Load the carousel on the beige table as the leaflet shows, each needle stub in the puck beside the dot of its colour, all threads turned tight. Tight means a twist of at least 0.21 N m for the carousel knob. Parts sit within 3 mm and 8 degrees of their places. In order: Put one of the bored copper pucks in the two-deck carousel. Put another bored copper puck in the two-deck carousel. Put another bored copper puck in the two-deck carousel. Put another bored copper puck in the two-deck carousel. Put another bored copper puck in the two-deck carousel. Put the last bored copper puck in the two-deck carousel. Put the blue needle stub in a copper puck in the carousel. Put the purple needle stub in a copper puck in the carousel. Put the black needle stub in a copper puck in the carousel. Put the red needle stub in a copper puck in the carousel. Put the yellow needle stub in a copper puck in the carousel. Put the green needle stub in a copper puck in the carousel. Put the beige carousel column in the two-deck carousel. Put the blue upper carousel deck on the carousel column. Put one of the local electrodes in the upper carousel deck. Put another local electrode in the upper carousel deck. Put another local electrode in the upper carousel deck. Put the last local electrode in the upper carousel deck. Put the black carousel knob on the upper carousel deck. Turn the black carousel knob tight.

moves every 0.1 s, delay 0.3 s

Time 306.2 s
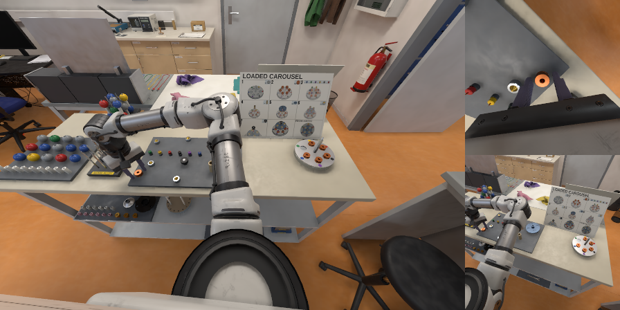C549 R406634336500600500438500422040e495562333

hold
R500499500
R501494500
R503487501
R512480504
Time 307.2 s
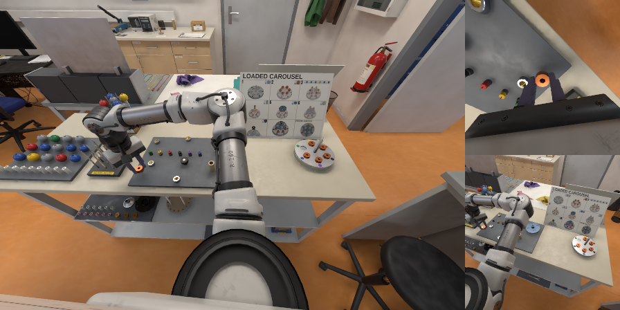C549 R415625339500600500439500421027e505556332

R556498516499499500500
R556499516
R556500516500499500500
R556500516500499499500
R556500516500499499500
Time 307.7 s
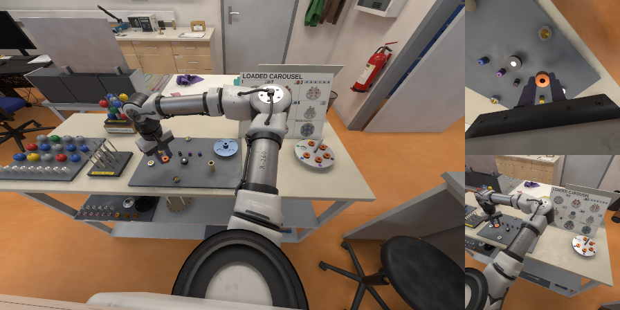C549 R440622346499600500440499420027e531555327

R556500515
R556500515500499500500
R556500515500498500500
R557500514
R557500512
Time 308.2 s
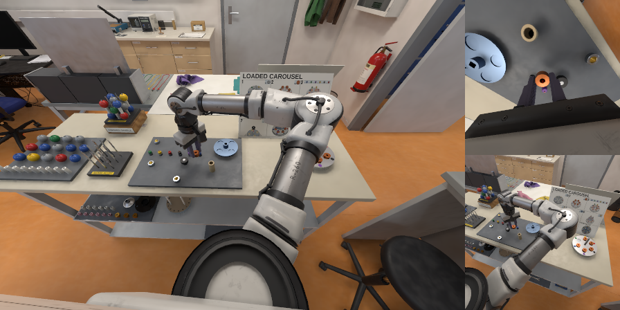C549 R472622355500600500442500419027e553555316

R557500511500499499500
R557500511
R558500510500499500500
R558500508500499500500e523509474
R558500507
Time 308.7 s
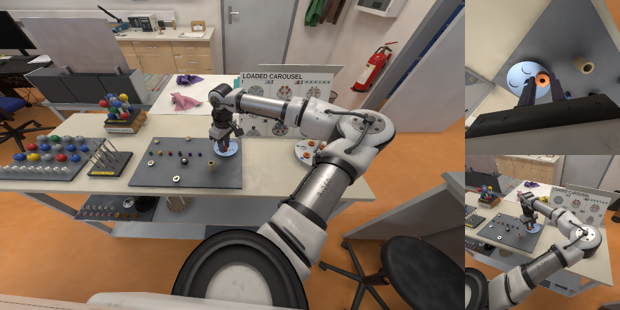C549 R501622362500600500444500417027e569557302

R557500507500499499500
R558500507500499499500
R558500506500498500500
R558500506
R558500506
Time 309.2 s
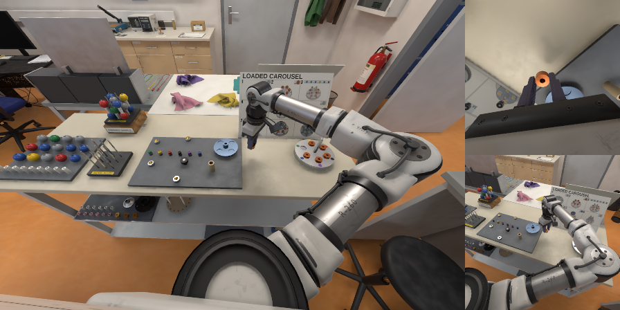C549 R530622366500600500445500416027e579561289

R558500506500499499500
R558501506
R557502506500499500500
R555505506500499500500
R547508505
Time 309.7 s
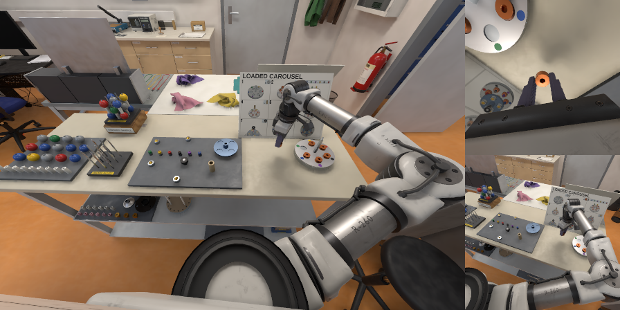C549 R557622369499600500447500415027e584563282

R537511504500499499500
R522512502
R510511501
R503507500500499500500
R501502500
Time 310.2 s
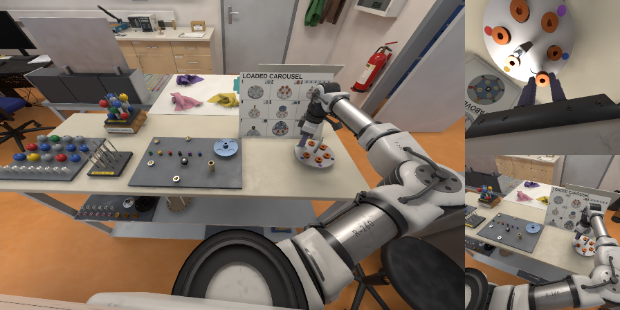C549 R581626371499600500448500414027e585567281

hold
hold
R499502500
R499505500501500500500
R499506500
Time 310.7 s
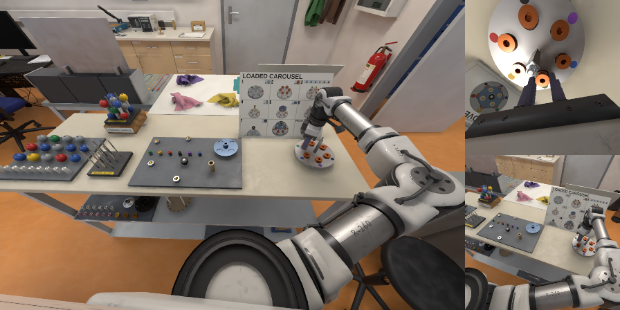C549 R583628372499600500449500414027e585568281

R500505500
R500504500
R500503500
R500502500
hold
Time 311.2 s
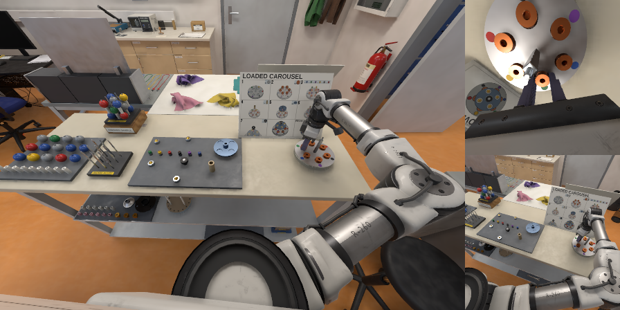C549 R583631372499600501449500414027e585569281

hold
R500501500500500500513
hold
hold
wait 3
R500496500
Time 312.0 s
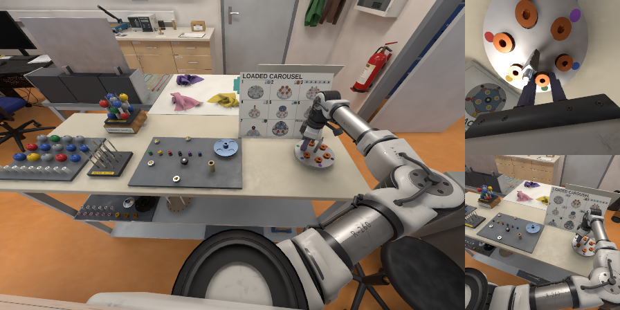C549 R583631372500600501449500414040e585570281

R499491500
R493486500
R482484499
R468485498
R455488497
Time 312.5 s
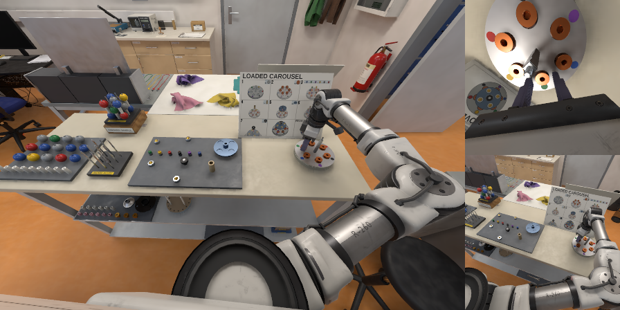C549 R581628372499600501449501414040e585568281

R446492496500499500500
R443494496
R442496496499499500500
R442497496499499500500
R442498496
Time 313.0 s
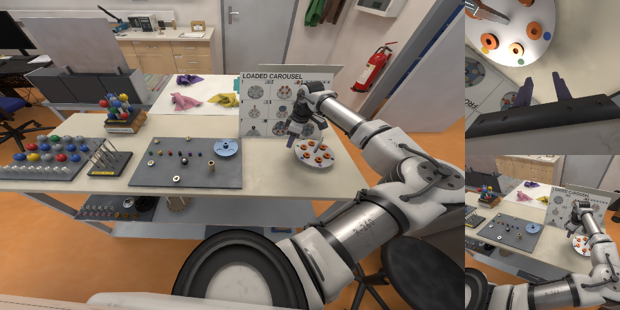C549 R556623370500600501450501413040e583563282

R443497496500499501500
R443497496
R443498496500499501500
R442498496500499500500
R442498496500499500500
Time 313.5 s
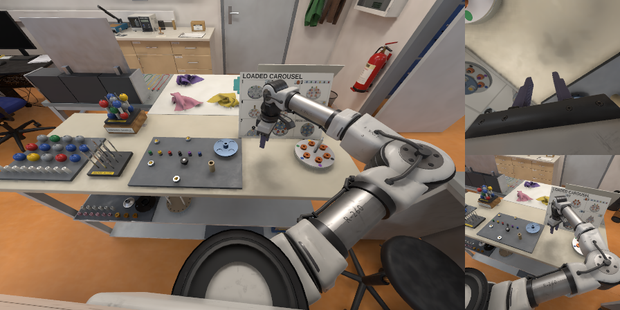C549 R530622367500600500451500413040e578560291

R442497496500499500500
R443498496
R443498496500499501500
R442499496
R443499496500499500500
